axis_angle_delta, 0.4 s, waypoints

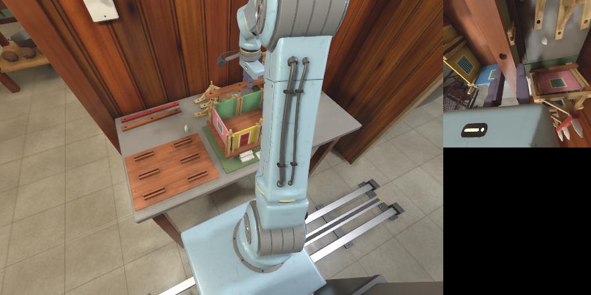R 512 -178 181, 0 1 -100, 100 0 0, 21. Base. Camera 5 153 611, 53 -24 -81, -42 -91 0

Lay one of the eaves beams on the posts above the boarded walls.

position: 0.0 -0.1 -0.8; rotation: -0.78 0.47 0.41 0.2; gripper: 0.0
base: 0.0 0.0 0.0
